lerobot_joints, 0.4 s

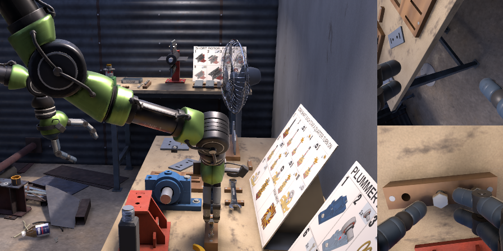R joints -1 21 49 43 -62 91, 581 -149 868, 0 0 -100, -32 -95 0, 26, tips 0 -22 145, 12 21 147, -12 21 146. L joints 3 -42 116 1 -68 10, 282 243 938, 70 14 -70, -68 -19 -71, 80, tips 0 50 145, 12 -48 146, -12 -48 146. Torso joints 839. Base. Camera 288 -1049 1350, 24 93 -27, 97 -25 0
{"right_j1.pos": -0.7, "right_j2.pos": 20.8, "right_j3.pos": 49.2, "right_j4.pos": 43.0, "right_j5.pos": -62.4, "right_j6.pos": 91.1, "right_grip.pos": 21, "right_thumb_x.pos": 0.0, "right_thumb_y.pos": -22.4, "right_thumb_z.pos": 145.4, "right_index_x.pos": 11.5, "right_index_y.pos": 21.0, "right_index_z.pos": 146.6, "right_middle_x.pos": -11.5, "right_middle_y.pos": 20.7, "right_middle_z.pos": 146.3, "left_j1.pos": 3.1, "left_j2.pos": -42.2, "left_j3.pos": 115.8, "left_j4.pos": 1.4, "left_j5.pos": -68.0, "left_j6.pos": 10.1, "left_grip.pos": 64, "left_thumb_x.pos": 0.0, "left_thumb_y.pos": 49.7, "left_thumb_z.pos": 145.0, "left_index_x.pos": 11.5, "left_index_y.pos": -47.5, "left_index_z.pos": 146.5, "left_middle_x.pos": -11.5, "left_middle_y.pos": -47.8, "left_middle_z.pos": 146.4, "t1.pos": 839.3, "forward.pos": 0.0, "left.pos": 0.0, "turn_left.pos": 0.0}

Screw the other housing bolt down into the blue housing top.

{"right_j1.pos": -0.8, "right_j2.pos": 23.4, "right_j3.pos": 42.1, "right_j4.pos": 44.7, "right_j5.pos": -59.4, "right_j6.pos": 87.2, "right_grip.pos": 21, "right_thumb_x.pos": 0.0, "right_thumb_y.pos": -22.5, "right_thumb_z.pos": 145.4, "right_index_x.pos": 11.5, "right_index_y.pos": 21.3, "right_index_z.pos": 145.9, "right_middle_x.pos": -11.5, "right_middle_y.pos": 20.8, "right_middle_z.pos": 146.3, "left_j1.pos": 3.1, "left_j2.pos": -42.3, "left_j3.pos": 115.9, "left_j4.pos": 1.4, "left_j5.pos": -68.0, "left_j6.pos": 10.1, "left_grip.pos": 64, "left_thumb_x.pos": 0.0, "left_thumb_y.pos": 49.5, "left_thumb_z.pos": 145.0, "left_index_x.pos": 11.5, "left_index_y.pos": -47.8, "left_index_z.pos": 146.5, "left_middle_x.pos": -11.5, "left_middle_y.pos": -48.0, "left_middle_z.pos": 146.4, "t1.pos": 839.3, "forward.pos": 0.0, "left.pos": -0.1, "turn_left.pos": 0.0}
